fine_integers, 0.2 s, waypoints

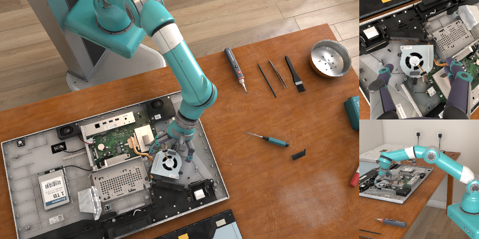R 489 -400 842, -1 -60 -80, -95 -26 20, 99, tips 0 -57 122, 10 56 123, -10 56 123. Camera 524 -562 1674, -7 31 -95, 90 43 8
48941,-39990,84165,20913,-14960,4904,9909,0,-5728,12233,967,5622,12324,-967,5621,12324

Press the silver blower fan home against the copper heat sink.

49167,-40431,83165,20917,-14960,4901,9816,0,-5634,12233,967,5575,12320,-967,5574,12320
